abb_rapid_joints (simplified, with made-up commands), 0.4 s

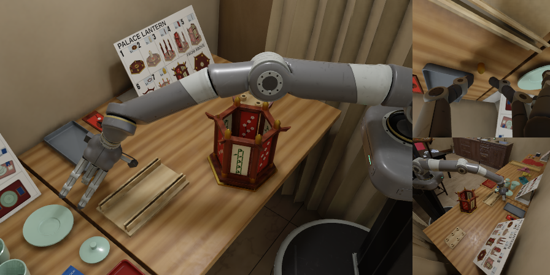R joints -1 81 17 36 -44 45 -72, 943 80 58, 47 -4 -88, 15 99 3, 33, tips 0 -29 176, 30 124 157, 0 27 178, -30 125 157. Torso joints 805. Base. Camera 488 805 969, 10 -71 -69, -99 -15 2
MoveAbsJ [-1.4,80.7,17.3,36.2,-43.6,44.7,-71.8], v10, fine, tool0;
g_MoveTo 33.1;
Set_thumb [0.0,-29.3,175.8];
Set_index [30.3,124.3,156.9];
Set_middle [0.0,27.1,178.0];
Set_ring [-30.3,124.6,157.1];
Set_torso [805.3];
Set_base [0.0,0.0,0.0];

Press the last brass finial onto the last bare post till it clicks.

MoveAbsJ [-1.7,82.9,17.1,34.7,-43.4,43.9,-71.5], v60, fine, tool0;
Set_thumb [0.0,-29.5,175.9];
Set_index [30.3,124.6,156.7];
Set_middle [0.0,26.3,177.9];
Set_ring [-30.3,124.5,157.1];
Set_base [0.1,0.0,0.0];
